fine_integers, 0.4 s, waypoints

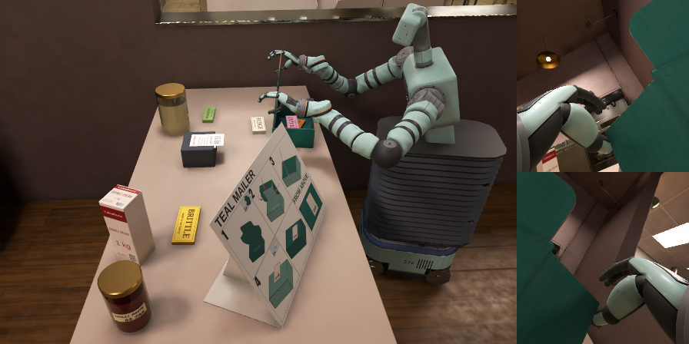R 732 -84 223, 83 30 -46, 52 -17 84, 53, tips 10 7 104, 18 72 106, 4 73 105. L 689 314 223, 88 -12 -46, -47 -27 -84, 53, tips 9 -7 104, 18 -72 105, 3 -73 106. Base. Camera 456 1556 851, 17 -79 -59, -98 -20 -1
73232,-8408,22275,16634,16747,12971,5323,955,687,10443,1781,7238,10568,358,7301,10527,68942,31414,22294,-17854,14480,-11937,5336,874,-679,10434,1763,-7244,10525,342,-7306,10554,0,0,0

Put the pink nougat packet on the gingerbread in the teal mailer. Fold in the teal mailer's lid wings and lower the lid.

69898,-6102,22357,16661,16745,13000,5467,1507,533,10423,1784,7234,10570,357,7293,10454,66094,28366,22345,-17877,14480,-11962,5467,1580,-497,10417,1761,-7292,10524,340,-7247,10550,14,5,3
